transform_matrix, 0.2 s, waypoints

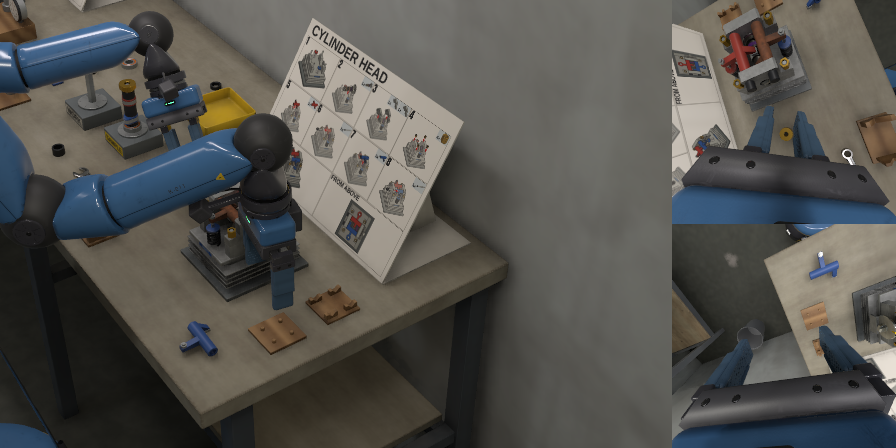R 510 -385 1059, 0 0 -100, 0 100 0, 94. L 523 15 993, 10 -50 -86, -92 29 -27, 30. Base. Camera 112 -1504 2076, 32 72 -61, 92 -40 1
right matrix: -1.000 0.000 0.001 0.510 0.000 1.000 -0.001 -0.385 -0.001 -0.001 -1.000 1.059; gripper: 0.094
left matrix: -0.384 -0.918 0.098 0.523 -0.819 0.289 -0.496 0.015 0.427 -0.271 -0.863 0.993; gripper: 0.030
base: 0.000 0.000 0.000

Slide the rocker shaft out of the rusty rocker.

right matrix: -1.000 0.000 0.002 0.509 0.000 1.000 -0.001 -0.385 -0.002 -0.001 -1.000 1.059
left matrix: -0.144 -0.983 0.116 0.523 -0.802 0.047 -0.596 0.002 0.580 -0.179 -0.795 0.996
